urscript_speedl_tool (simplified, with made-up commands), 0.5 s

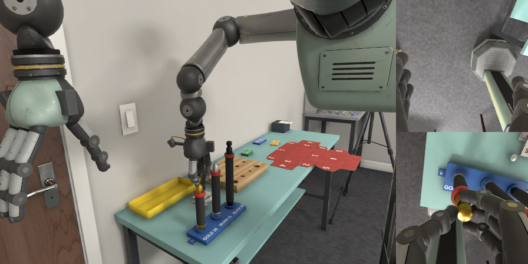R -15 355 753, 2 100 7, 34 -7 94, 13, tips 0 -13 144, 23 6 143, 0 18 146, -23 6 143. L -206 156 345, -1 100 0, 48 0 88, 126, tips 0 76 145, 23 -74 147, 0 -74 147, -23 -74 147. Base. Camera 524, -1 26 97, 100 4 0

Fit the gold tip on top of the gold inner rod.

right: speedl(in_tool([0.005, 0.007, 0.001, 0.00, -0.15, 2.15]), a=5)
right: rq_move(254)
right: set_thumb([0.000, 0.000, 0.000])
right: set_index([0.000, 0.000, 0.000])
right: set_middle([0.000, 0.000, 0.000])
right: set_ring([0.000, 0.000, 0.000])
left: speedl(in_tool([0.000, 0.000, 0.000, 0.00, 0.00, 0.00]), a=5)
left: rq_move(0)
left: set_thumb([0.000, 0.000, 0.000])
left: set_index([0.000, 0.000, 0.000])
left: set_middle([0.000, 0.000, 0.000])
left: set_ring([0.000, 0.000, 0.000])
set_base([0.000, 0.000, 0.000])
